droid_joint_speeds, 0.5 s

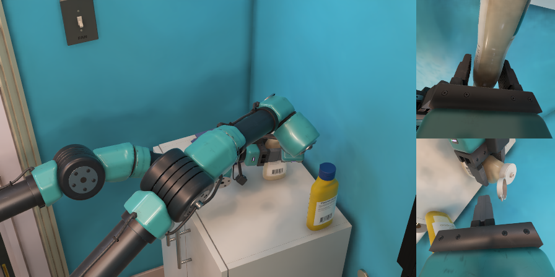R joints 4 49 55 10 43 41, 862 -326 183, 54 37 -76, 62 43 65, 0. L joints -27 85 39 -31 -15 11, 918 -261 111, 76 -63 -16, 64 77 -1, 53. Camera -256 -881 1261, 62 45 -65, 58 -81 -1

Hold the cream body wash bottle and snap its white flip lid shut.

[-0.02, 0.03, -0.04, -0.01, 0.01, 0.03, 1.00, 0.00, 0.01, -0.02, -0.03, 0.01, 0.03, 0.63]
